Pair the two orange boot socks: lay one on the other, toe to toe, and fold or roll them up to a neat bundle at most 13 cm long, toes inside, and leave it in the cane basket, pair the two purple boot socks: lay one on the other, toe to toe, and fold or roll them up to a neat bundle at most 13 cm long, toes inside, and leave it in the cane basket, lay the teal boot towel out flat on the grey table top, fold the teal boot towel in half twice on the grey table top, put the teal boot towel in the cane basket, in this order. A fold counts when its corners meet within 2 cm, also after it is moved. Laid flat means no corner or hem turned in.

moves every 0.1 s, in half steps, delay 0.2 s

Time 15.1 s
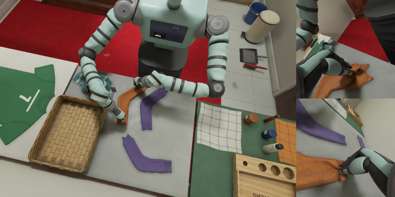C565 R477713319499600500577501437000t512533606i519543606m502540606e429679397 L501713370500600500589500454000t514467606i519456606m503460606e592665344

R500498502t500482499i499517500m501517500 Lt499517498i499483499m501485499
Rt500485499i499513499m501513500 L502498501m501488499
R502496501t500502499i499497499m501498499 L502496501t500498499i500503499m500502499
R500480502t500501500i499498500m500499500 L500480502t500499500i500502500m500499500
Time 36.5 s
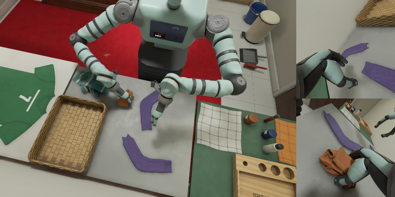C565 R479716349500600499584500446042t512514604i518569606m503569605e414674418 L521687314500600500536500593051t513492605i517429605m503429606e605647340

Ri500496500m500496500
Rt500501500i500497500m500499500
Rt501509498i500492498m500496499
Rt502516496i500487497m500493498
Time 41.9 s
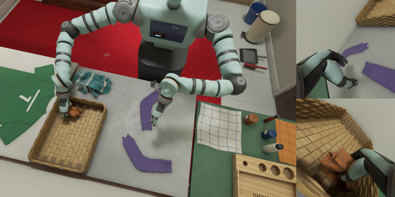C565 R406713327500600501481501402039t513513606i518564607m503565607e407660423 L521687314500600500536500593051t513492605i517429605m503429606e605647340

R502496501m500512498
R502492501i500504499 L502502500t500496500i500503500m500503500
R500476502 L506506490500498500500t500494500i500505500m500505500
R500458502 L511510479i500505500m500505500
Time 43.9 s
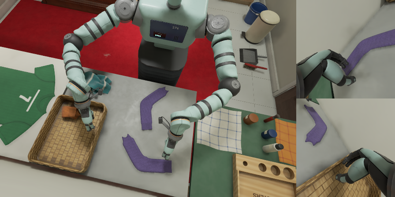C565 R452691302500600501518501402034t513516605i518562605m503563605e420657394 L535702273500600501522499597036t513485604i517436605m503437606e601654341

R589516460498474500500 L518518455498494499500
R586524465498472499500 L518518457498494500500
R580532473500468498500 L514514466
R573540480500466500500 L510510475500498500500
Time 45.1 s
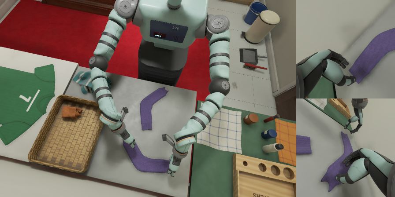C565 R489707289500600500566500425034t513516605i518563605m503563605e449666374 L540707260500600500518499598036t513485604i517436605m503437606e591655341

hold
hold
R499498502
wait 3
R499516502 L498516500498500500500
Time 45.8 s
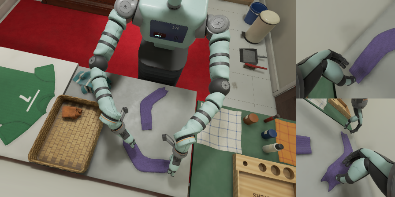C565 R489707289500600500566500425034t513516605i518563605m503563605e449666374 L540707260500600500518499598036t513485604i517436605m503437606e591655341

R498532500 L495532497
R498542499498502500500 L493542496500502500500
R498544500 L493542498
R499534502 L496532501
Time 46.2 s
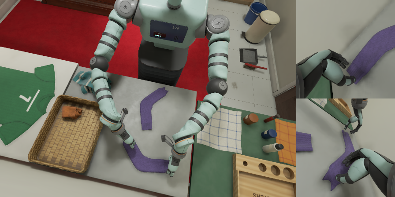C565 R488712289500600500565500424034t513516605i518563605m503563605e450668375 L539713259500600500519500598036t513485604i517436605m503437606e587658342

R500518502t500504500i500497500m500497500 L500518502498500500500t500497500i500502500m500503500
R500508502t500506500i500495500m500495500 Lt500495500i500504500m500506500
R502508500i500495500m500495500 L501506504i500504500
Rt500506500i500495500m500495500 Lt500496500i500504500m500505500
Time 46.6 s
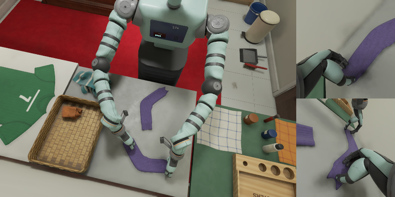C565 R488716289500600499565499424028t513519605i518560605m504560605e451670375 L539716259500600499519501598030t513482604i517439605m503441605e584659343

R501508498t500506500i500495500m500495500 Lt500496500i500504500m500505500
R501508498i500495500m500495500 Lt500496500i500504500m500505500
R501508498t500506500i500495500m500495500 Lt500496500i500504500m500505500
R501508498t500506499i500495500m500495500 Lt500496500i500504500m500505500
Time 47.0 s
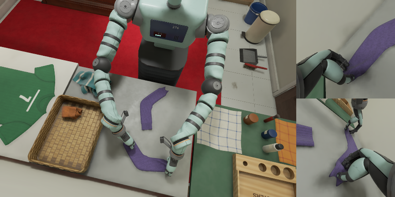C565 R489716288500600500565500424018t512523605i518554605m504554605e452669374 L539717259500600499519501598021t513479604i517443605m503447605e584659343

R501510498t500507499i500495500m500495500 Lt500496500i500504500m500505500
R501510498t500506500i500495500m500495500 Lt500495500i500504500m500505500
R500508498i500495500m500495500 L500508502t500495500i500504500m500505500
R500508498t500504500i500495500m500495500 Lt500495500i500504500m500505500
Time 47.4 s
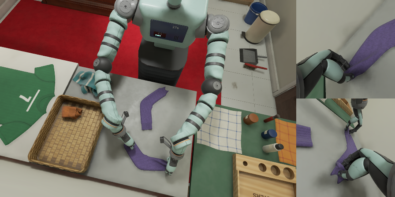C565 R489716287500600499565499424007t512529605i518549605m504549605e454669374 L539717259500600499519501598013t513475605i517448605m503452605e584659343

R501510498t500506500i500494500m500495500 Lt500495500i500504500m500505500
Rt500506500i500494500m500495500 Lt500494500i500504500m500505500
R502510500i500494499m500495500 Lt500494500i501504500m500505500
R501510498t500502499i500494498m500494500 Lt500493499i501504500m500505500
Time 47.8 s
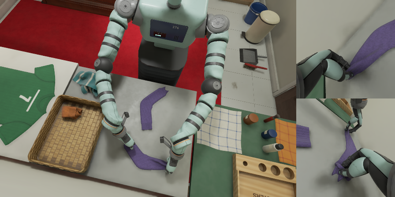C565 R490716287500600499565499424000t512532606i518544606m504544606e455669373 L539716259500600499519501598003t513471605i517453605m503458605e584659343

R501508498t501509498i500496499m500498499 L502506500t500498499i500505500
R501492496t502519494i499492497m500496497 L500490500i500505500m500501499
R499468496t502527491i498488495m501494496 L498466500i500506499
R501436496t503527490i498486494 L494436501t500495499i500502499m501502499
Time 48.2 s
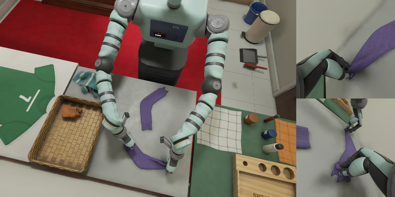C565 R490716286500600500565500424000t512532606i518542605m503542606e455668372 L539716259500600500519500598001t513472605i518456606m503460606e584659342

R504418499 L493416504t501488497i499505498m501505499e514456488
R504412499t503526490m500492496 L493412504t502481494i498509496m501507497
R501416496 L494418501t502477491i498512494m501509495
R501432496 L494432501i499513494
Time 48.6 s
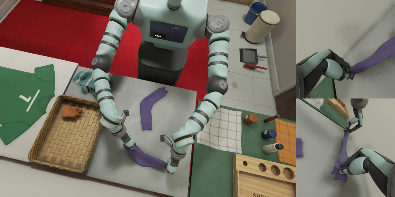C565 R490697284500600499565500424000t511534606i517542605m505543606e453661371 L537697259500600499519501598000t512470605i517457605m503460606e588651340

R501452498i499485493m499491495 L496450501
R502474500 L499474502
hold
Rm502491496 L500500502
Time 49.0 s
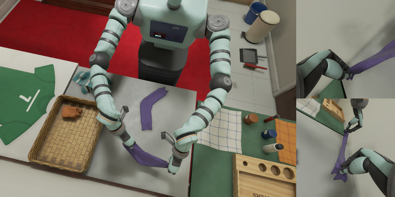C565 R490688283500600500565500424000t511534606i517543606m502543606e453655369 L536688258500600500519500598000t511470605i514457605m502460606e588646339

hold
hold
L501502504
hold
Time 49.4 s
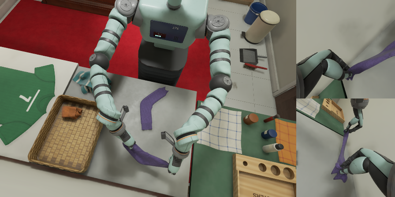C565 R490688283500600500565500424000t511534606i517543606m502542606e453655369 L536688258500600500519500598000t511470605i514457605m502460606e588646339

hold
R501502504
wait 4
R506498523504508501500 L493500514500508500500
R509496547509514502500 L482498527500518500500
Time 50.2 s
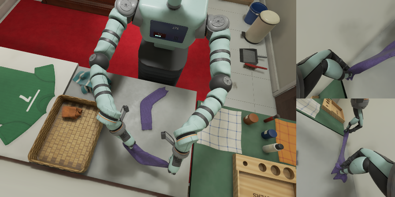C565 R490688283500600500565500424000t511534606i517543606m502542606e453655369 L536688258500600500519500598000t511470605i514457605m502460606e588646339

R512496569511520502500 L474494539500528500500
R514496585515526501500 L466494547500534500500
R516496591517530502500 L465494550500536500500
R518496590519530502500 L465494552500536502500
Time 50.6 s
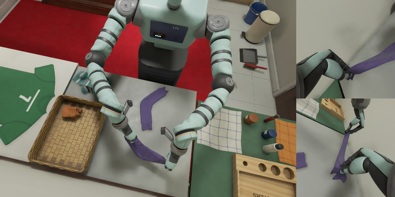C565 R493687297500600507553506415000t511534606i517543606m502542606e442657374 L530687266500600499538501593000t511470605i514457605m502460606e593647339

R518496590519530502500 L465494552500536502500
R517496588519530502500 L465496552502536500500
R517498587519528502500 L464498554502538500500
R518498584519528504500t504526490 L462500556500538500500
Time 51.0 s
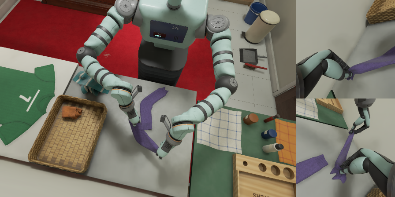C565 R497685317501598519532518407000t511534606i517543606m502542606e434653378 L523685277500600499561500579000t512470605i514457605m502460606e596649339

R520500582519530504500 L461500559500536502500e498502500
R521502579517530502500 L461502561502536501500
R521504577517530502500i499484493 L460504563502536500500
R520506575519528502500 L458506566500536500500
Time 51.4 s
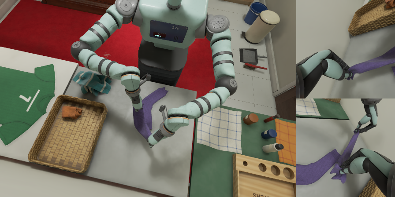C565 R501685333505595530513529405000t511534606i517543606m502542606e431647379 L515685288500600499579501561000t512470605i514457605m502460606e596650340

R521508571519528502500 L461506567500536500500
R523508571519530504500 L459508569502536500500
R523508571517530504500m502491495 L458508572502536500500
R523510569517530502500 L458508572500536502500
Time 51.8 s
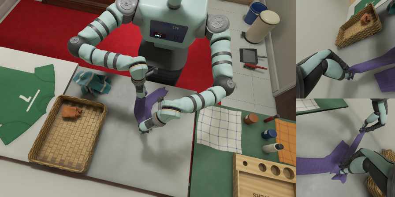C565 R506686349511591540492541409000t511534606i518542605m502542606e433639378 L506686302500600500593500537000t512470605i514457605m502460606e593653340

R523512569517530502500e518482488 L458510572500538502500
R523516562517526502500e519490485 L461516567500536500500
R520536542513518501500e518512488 L476538547500524500500
R517556519506512501500e518536490 L496556526502512500500
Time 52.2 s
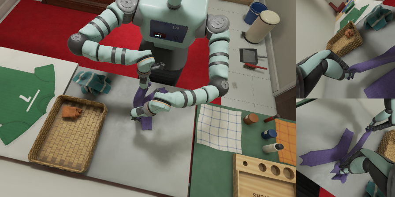C565 R511688364519586547472551419000t511534606i518542605m501542606e436635375 L496688317500600500600500510000t513470605i514457605m502460606e587656341

R530556497e529546485 L521556501502506500500
R545550483 L543552483
R553546479 L552544477m502508496
R551544482500500500500 L550544478
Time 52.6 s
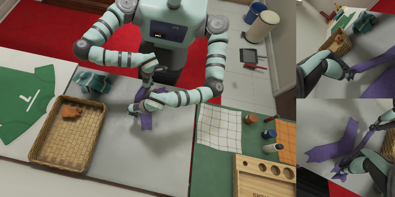C565 R518700366522584550466555424000t511534606i518542605m501542606e443644371 L498700320500600501600500500000t513470605i514457605m502460606e590663343

R548544484 L544544479
R544544485 L540542480
R536536489 L533536484
R525526494 L526528488
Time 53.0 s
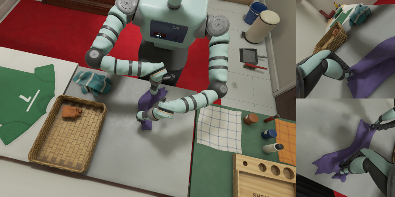C565 R529710362522584550465555424000t511534606i518542605m501542606e454651368 L509710315500600501600500500000t513470605i514457605m502461606e597668345

R514514497t503517494i498493496m502497497 L515514492t501486495i503507497m501501498
Rt502498498i499507500m502509499 Lt500501499i503495500m500488500
R500500502t502485499i500516501m501515500 L499498502t500511499i502484501m500481499
R499498502t502483499i500517500m501514499 Lt499514500i501484500m501482500
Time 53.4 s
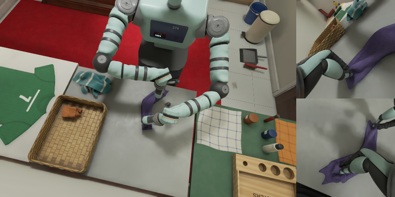C565 R532713361522584550465555424000t511535605i518544606m502545606e457654367 L512713313500600501600500500000t513469605i517455605m503457606e599670346

Rt501484499i500514499m501512500 L499498502i501487499
R500498502498498500500t500501500i500498499m501498500 L500494502t500499500i501500499m501501500
R500488502496492501500t500499500i500499500m500501500 L500478502t500501500i500498500m500499500
R500478502494484501500t500495500i500505500m500506500 L502460501498498500500t500506500i500494501m500493500
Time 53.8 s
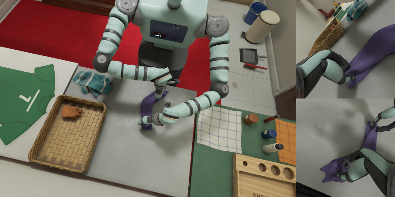C565 R532713361522584550466555424028t513519604i518560605m503559605e457653367 L512713313500600501600500500028t512481605i518440605m503440606e599670346

R500470502491478504500t500490500i500510500m500510500e503484495 L514448499498488500500i500493500
R499466502487472505500t500492500 L526446496500476500500i500495500
R494470501488466501500m500504500 L535464494500466500500
R489478498490466500500 L539480493500462500500
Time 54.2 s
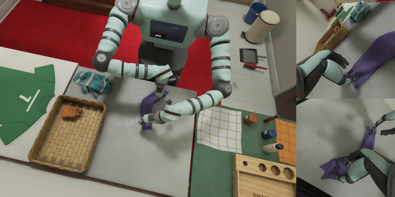C565 R532707361514587547475549417037t513515605i518564605m503564605e458649366 L514703313500600500600500507037t512485605i518436606m503435606e604664344

R485484497492466500500 L539490493502462500500
R483484498491466498500 L539492493502462500500
R481484498491466498500 L539492491500462500500
R484484500491466498500 L539490491500462500500
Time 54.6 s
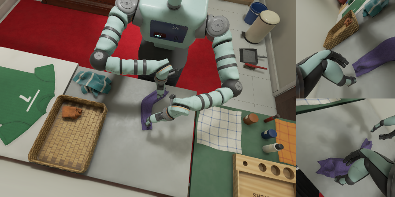C565 R528702360501591542502541409042t513512605i518567605m503567605e453649367 L524698310500600500592500538040t512487605i518435606m503434606e613661345

R485484499491466498500 L541490492500464500500
R485486499491466498500e476512512 L541490492500464500500
R488488503491466498500e479516513 L539490493500462500500
R491490504491468498500e480516513 L539492493500462500500
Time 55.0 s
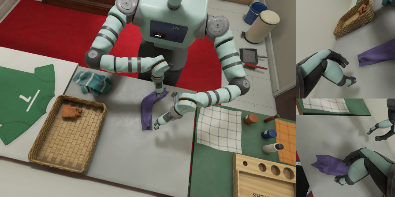C565 R525698359493593535523536410042t513512605i518567605m503567605e447650370 L532696308499600500580500560040t512487605i518435606m503434606e621659347

R498494507489468496500 L539492493500462498500
R505500511488468495500 L539492493500462498500
R512506516488468493500 L539490491500462500500
R519512518487468491500 L537490491500464500500
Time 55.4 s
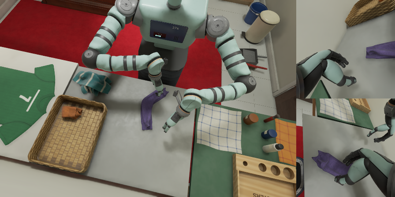C565 R524696360487596524549527417042t513512605i518567605m503567605e444655373 L542694306500600500556500583040t512487605i518435606m503434606e626656348

R528518522487470489500 L532492494500470500500
R535522527487472487500 L524494496500476500500
R538524530484472485500 L512498499
R538526530484472485500 L504500501500496498500
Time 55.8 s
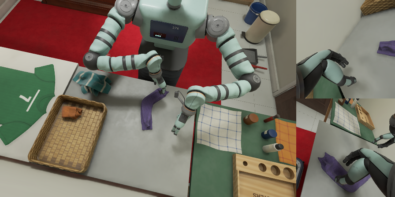C565 R529699363490599513567516427042t513512605i518567605m503567605e444664376 L548692304499600500537500593040t512487605i518435606m503434606e628653349

R533522525489478488500
R523516519491476490500
R513510511496450493500e487508513
R503504503500420498500e482482500
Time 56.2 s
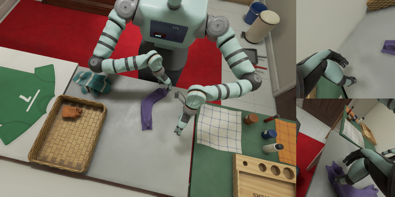C565 R537704368498600502581502441042t513512605i518567605m503567605e446674380 L549692304500600500533500594040t512487605i518435606m503434606e628653349

R498500500500408500500
R498500500500406500500e506472482
R500500500501404498500
R500500500501410498500
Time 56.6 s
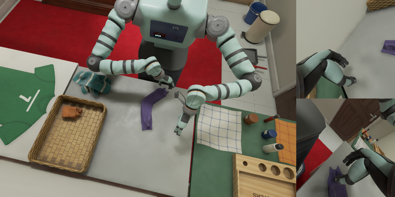C565 R538705369499600500600501505042t513512605i518567605m503567605e444669378 L549692304500600500533500594040t512487605i518435606m503434606e628653349

R500500500500444498500
hold
hold
hold
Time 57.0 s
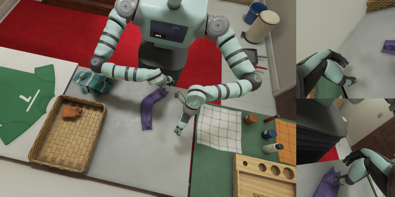C565 R538704368501600500589499547042t513512605i518567605m503567605e449667375 L549692304500600500534500594040t512487605i518435606m503434606e628653349

hold
hold
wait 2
R498520500t500497500i500503500m500503500
R496538499499498502500
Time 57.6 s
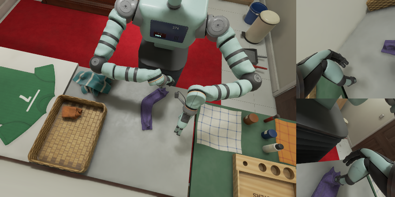C565 R538704369500600500589500546042t513512605i518567605m503567605e449667375 L549692304500600500534500594040t512487605i518435606m503434606e628653349

R496546499
R498548499
R498538500
R499524502t500504500i500497500m500497500
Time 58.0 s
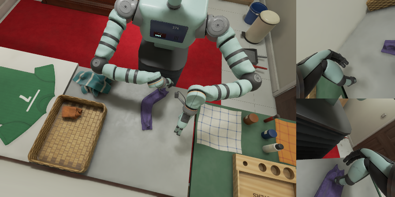C565 R537714368499600500588501547047t513509605i518569605m503569605e450672377 L549692304500600500534500594040t512487605i518435606m503434606e628653349

Rt500506500i500495500m500495500
R498508500i500495500m500495500
R496508499i500495500m500495500
R496508499i500495500m500495500
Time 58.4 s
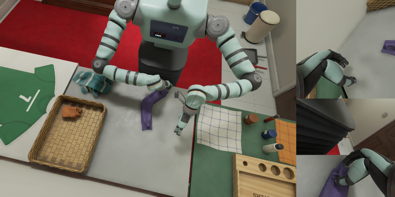C565 R537716368499600499588501547042t512510605i518565605m503565605e450673377 L549692304500600500534500594040t512487605i518435606m503434606e628653349

R496508499t500505500i500495500m500495500
Ri500495500m500495500
R496508499t500505500i500495500m500494500
Ri500495500m500494500
